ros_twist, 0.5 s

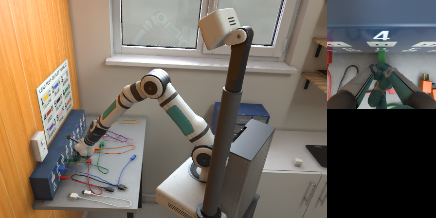R 682 226 34, 43 33 -84, -18 -88 -44, 12, tips 0 24 108, -22 9 81, 5 7 140, 4 -8 128, -7 -2 139. Base. Camera -285 824 944, 51 -71 -48, -80 -60 5

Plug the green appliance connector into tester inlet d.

twist: {linear: {x: 0.000, y: 0.000, z: 0.000}, angular: {x: 0.00, y: 0.00, z: 0.00}}
gripper: {position: 0.029}
thumb: {thumb_x: 0.000, thumb_y: 0.000, thumb_z: 0.000}
index: {index_x: 0.000, index_y: 0.000, index_z: 0.000}
middle: {middle_x: 0.046, middle_y: 0.056, middle_z: 0.045}
ring: {ring_x: 0.000, ring_y: 0.000, ring_z: 0.000}
little: {little_x: -0.068, little_y: -0.026, little_z: 0.043}
cmd_vel: {linear: {x: 0.000, y: 0.000}, angular: {z: 0.000}}
